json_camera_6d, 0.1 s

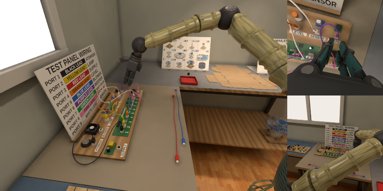R -97 -88 894, -33 80 51, 18 -48 86, 18. Camera 462, 0 -86 -51
{"arm": {"position": [-0.097, -0.088, 0.894], "rotation": [-0.927, -0.374, -0.013, 0.181, -0.478, 0.860], "gripper": 0.018}}

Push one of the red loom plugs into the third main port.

{"arm": {"position": [-0.059, -0.115, 0.869], "rotation": [-0.927, -0.343, 0.148, 0.282, -0.383, 0.880], "gripper": 0.018}}
